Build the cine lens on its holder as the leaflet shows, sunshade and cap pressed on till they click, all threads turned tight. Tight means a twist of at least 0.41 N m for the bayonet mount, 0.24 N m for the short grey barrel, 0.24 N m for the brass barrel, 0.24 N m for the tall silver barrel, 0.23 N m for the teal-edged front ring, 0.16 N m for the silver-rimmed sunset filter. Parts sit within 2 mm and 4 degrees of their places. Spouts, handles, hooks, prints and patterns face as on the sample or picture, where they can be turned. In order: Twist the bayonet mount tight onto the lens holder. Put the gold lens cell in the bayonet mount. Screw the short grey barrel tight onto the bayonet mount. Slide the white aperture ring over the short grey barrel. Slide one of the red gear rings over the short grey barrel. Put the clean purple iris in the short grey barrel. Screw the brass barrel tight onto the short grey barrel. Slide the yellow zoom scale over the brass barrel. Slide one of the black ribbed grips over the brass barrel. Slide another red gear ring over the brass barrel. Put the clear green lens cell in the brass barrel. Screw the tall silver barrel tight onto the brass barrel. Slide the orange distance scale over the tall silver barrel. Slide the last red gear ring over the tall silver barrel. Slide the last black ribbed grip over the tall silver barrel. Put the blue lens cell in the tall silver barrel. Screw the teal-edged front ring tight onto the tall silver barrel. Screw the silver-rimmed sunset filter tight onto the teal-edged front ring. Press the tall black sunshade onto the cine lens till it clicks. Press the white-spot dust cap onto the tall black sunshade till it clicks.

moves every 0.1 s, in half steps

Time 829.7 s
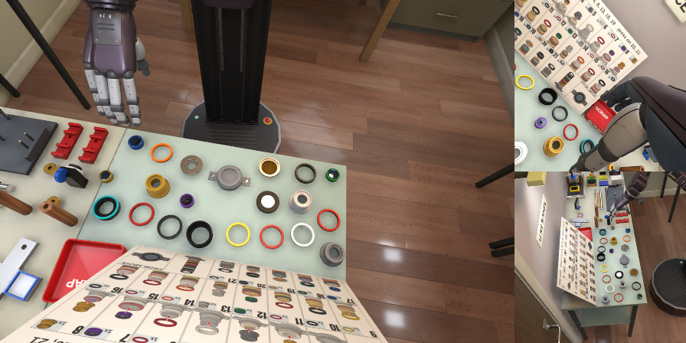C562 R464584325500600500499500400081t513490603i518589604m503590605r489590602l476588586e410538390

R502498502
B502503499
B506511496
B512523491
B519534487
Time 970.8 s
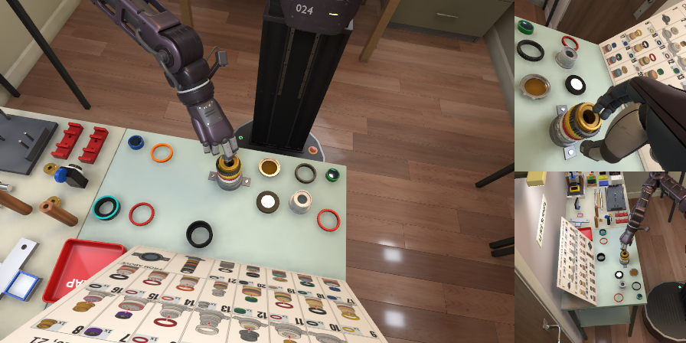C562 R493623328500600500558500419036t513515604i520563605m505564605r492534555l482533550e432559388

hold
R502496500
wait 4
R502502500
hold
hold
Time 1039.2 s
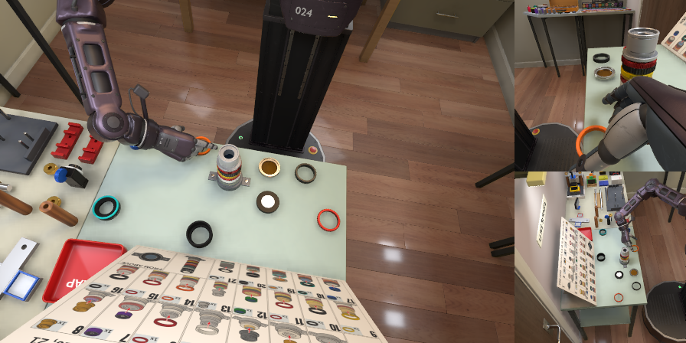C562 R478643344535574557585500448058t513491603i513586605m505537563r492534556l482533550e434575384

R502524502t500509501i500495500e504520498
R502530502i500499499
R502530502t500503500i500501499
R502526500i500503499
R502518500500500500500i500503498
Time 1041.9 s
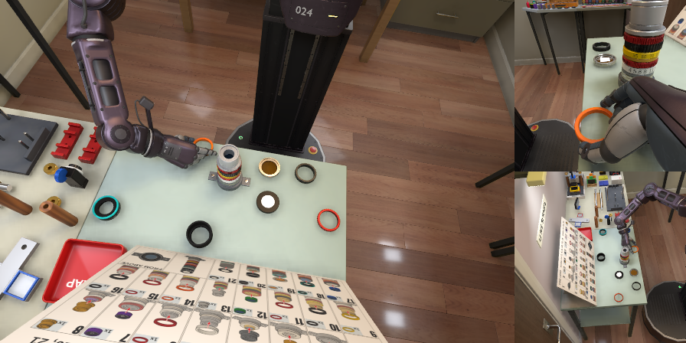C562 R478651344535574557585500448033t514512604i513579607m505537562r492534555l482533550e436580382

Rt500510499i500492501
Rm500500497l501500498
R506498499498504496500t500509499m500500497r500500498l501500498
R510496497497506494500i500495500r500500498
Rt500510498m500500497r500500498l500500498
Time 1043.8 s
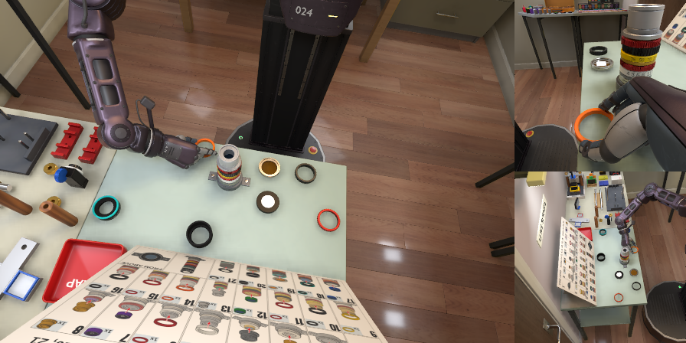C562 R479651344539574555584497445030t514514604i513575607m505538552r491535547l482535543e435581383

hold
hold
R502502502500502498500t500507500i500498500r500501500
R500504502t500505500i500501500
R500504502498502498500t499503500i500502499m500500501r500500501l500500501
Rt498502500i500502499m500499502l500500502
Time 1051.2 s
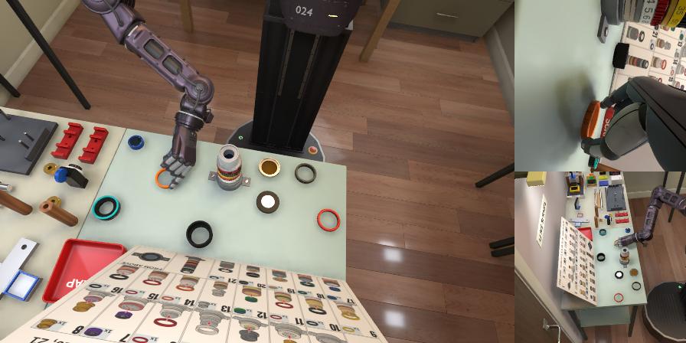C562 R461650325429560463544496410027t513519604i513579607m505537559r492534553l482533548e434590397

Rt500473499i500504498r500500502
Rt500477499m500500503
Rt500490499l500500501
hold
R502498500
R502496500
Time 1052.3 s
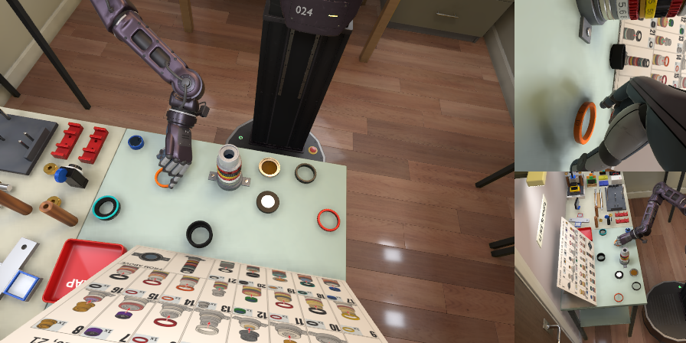C562 R461648325441574468546498411051t513495604i513580606m505537562r492534555l482533550e431584400

R495472494533492448500
R495480494532492446500
R495488492532494446500
R497496492531494448500
R497496492527494455500
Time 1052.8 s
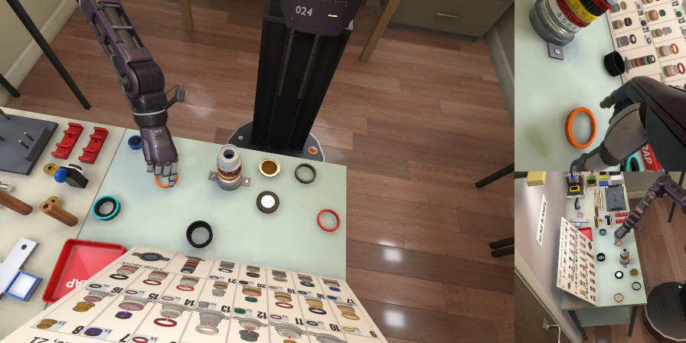C562 R460645324480597489551501414051t513495604i513580606m505537562r492534555l482533550e429575402

R499496494522496463500
R502498496515496474500
R504500500510498485500
hold
R502500502502500498500
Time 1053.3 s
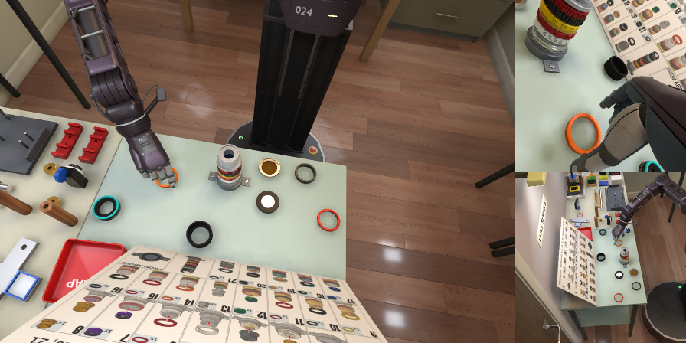C562 R460645323499600500554500416051t513495604i513580606m505537562r492534555l482533550e429574400

R502500502
hold
hold
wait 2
Ri501505499m500500504
Rt500498500i503507498m499503518
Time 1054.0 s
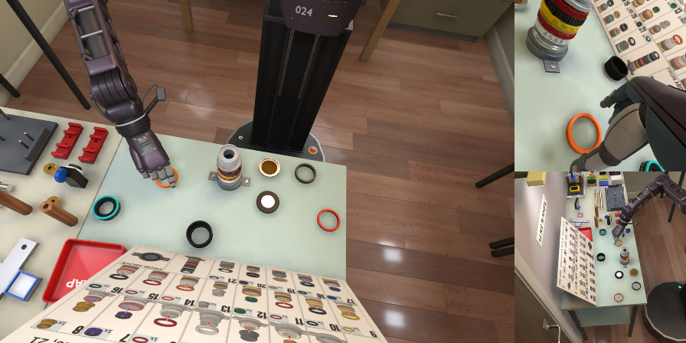C562 R460645323500600500554500416052t513495604i513582606m505536565r492534555l482533550e429574400

Rt500496500i506508498m499523536
Rt500495499i506506498m500544537
Rm501547523
hold
Rm501515500
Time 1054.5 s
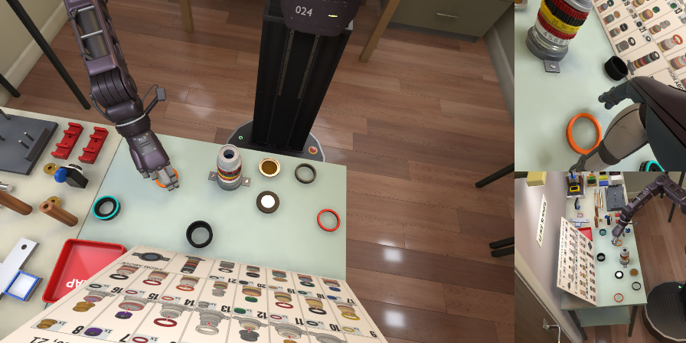C562 R460645323500600500554500416081t513489603i519585605m505586606r492534555l482533550e429574400

hold
hold
Rm500501500
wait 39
R500502498t500508502i500496501m500495500
R500504496t500510502i500489501m500488500
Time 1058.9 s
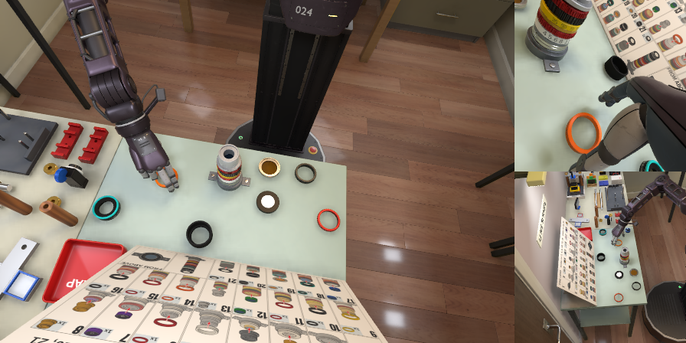C562 R460645323500600500554500416080t513493604i519584606m506587605r492534555l482533550e429574400

R500506496t500509501m500488500
R502508498m500495500
R502518500t500503500i501501499m500497500
R502524500e503504488
R502524500t500504501i500501500m500497500r500500498l500500499
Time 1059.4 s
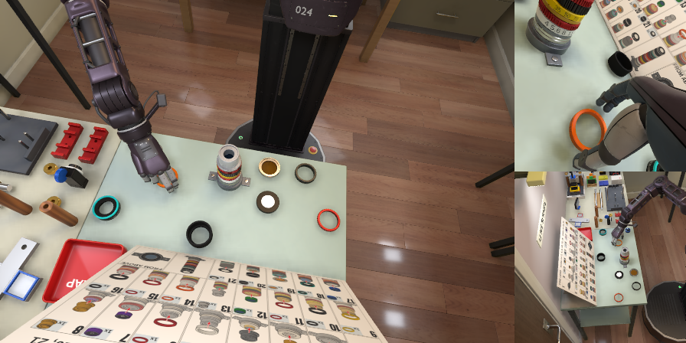C562 R460649323500600500554500416064t513501605i520578606m506577605r492534555l482533550e430575398

R502516500t500502500m500499500r499500500l500499500
Rt500503500i500499500m500499500r500500499l500500499
Rr500500498l500500499
Rt500502500i500499500l500500498
Rt500498500m500501500r500500501l500500501
hold
R502500500t500503500i500497500m500495500
Rt500502500m500495500r500500501
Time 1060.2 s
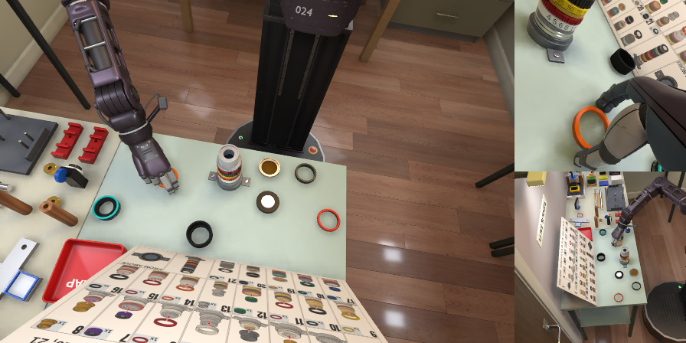C562 R460651323500600500554500416060t513503605i520576606m505576605r492534555l482533550e430576397

Rt500502500m500495500
Rt500502500i500497500m500495500
Ri500497500m500495500
Ri500497500m500495500
Rt500503500i500497500m500495500
Rt499498500i500496500m500500499
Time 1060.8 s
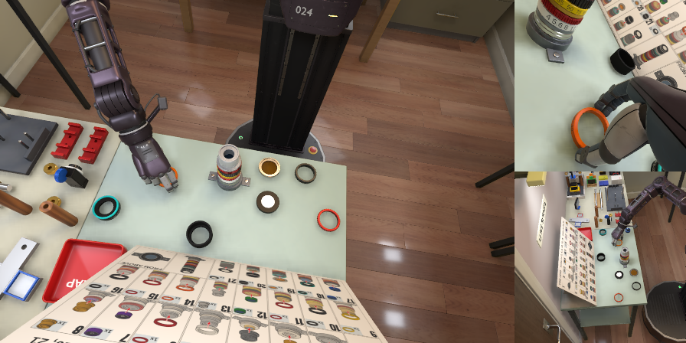C562 R460651322500600500554500416051t513506605i520571606m505569605r492534555l482533550e430576397

hold
Ri500496500m500501500
Rt500498500i500495500
hold
Rt500498499i500494499
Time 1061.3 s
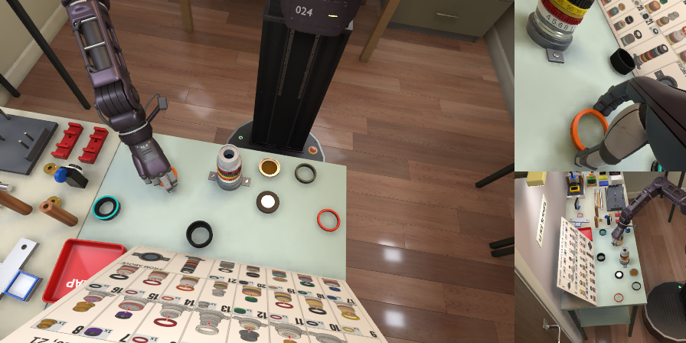C562 R460651323500600500554500416053t512503605i520566606m505570605r492534555l482533550e430576397

Rt500498500i500494500
Rt500501500i500499500m500499500
Rt501508501i500499500m500496500r500500499l501500499
Rt501510500m500496499r500500497l501500498
R502502500i499497499
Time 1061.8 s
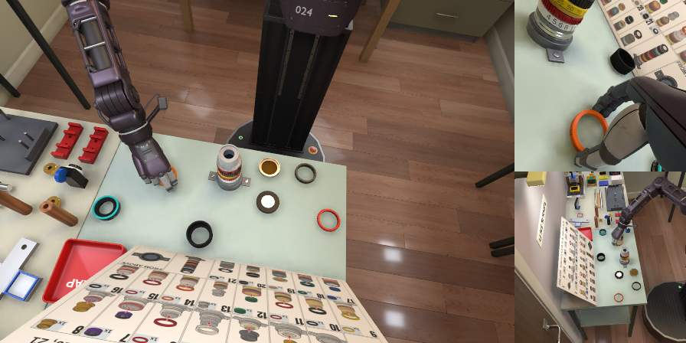C562 R460651323500600500554500416049t513504605i520565606m505567605r492534554l482533549e430576397

Ri499494499m500497499l500500498
Rt500507500i499493499m500497500r500500498l500500498
Rr500500498
Rr500500498l500500498
hold
hold
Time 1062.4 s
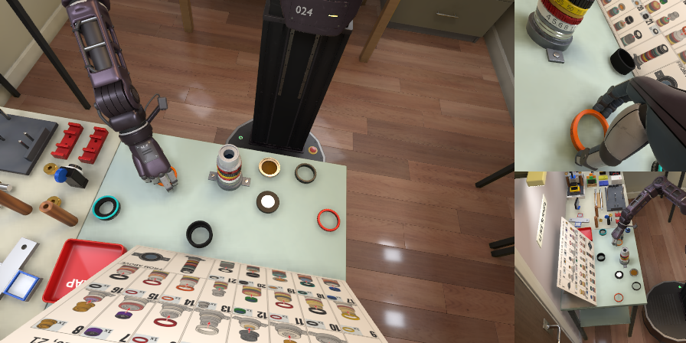C562 R460651322500600500554500416048t512504605i520564605m505566605r492533550l482533545e430576397

R502492502r500501499l500501499
R502482502
R502458500
R504436500
R518412500r500501499
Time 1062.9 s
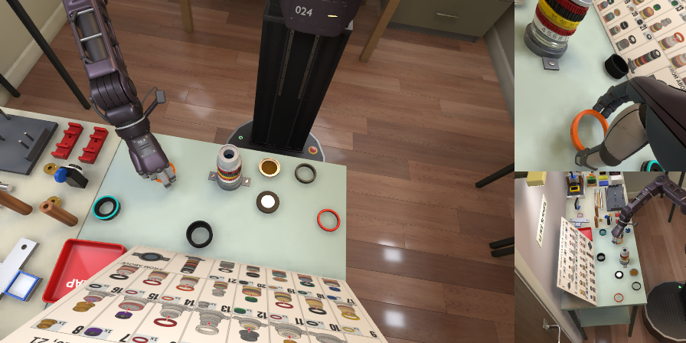C562 R460644323500600500554500416048t512504605i520564605m505565605r492534549l482534544e429574399

R536400500
R558398500
R579402502
R599414501
R609428500e507480453
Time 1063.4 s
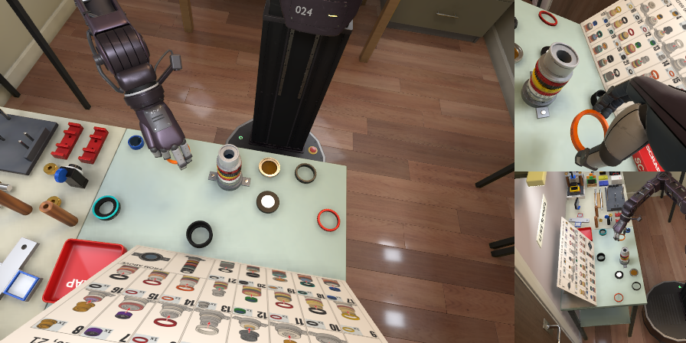C562 R474621323500600500554500416048t512504605i520564605m505565605r492535549l482534544e429569399

R611454500
R605480501
R585506501
R559518502
R530516501
